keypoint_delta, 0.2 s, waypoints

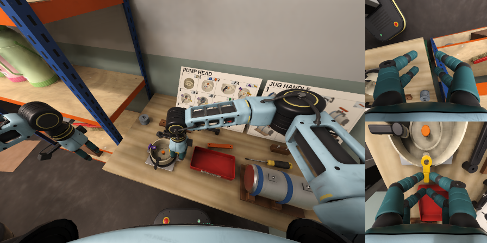R -9 516 243, 4 100 -1, 29 0 96, 8, tips 19 -11 131, 19 13 131, -19 6 130, -19 -7 130. L -385 473 226, 0 100 0, -87 0 48, 32, tips 19 24 131, 19 -24 131, -19 -24 131, -19 24 131. Base. Camera 598, 0 77 64, 100 0 0

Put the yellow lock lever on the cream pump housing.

R500507500502501507498501492t500504499i500492497m500495498r500505498 L500500500504500498496500503t500500500i500500500m500500500r500500500 B500500500
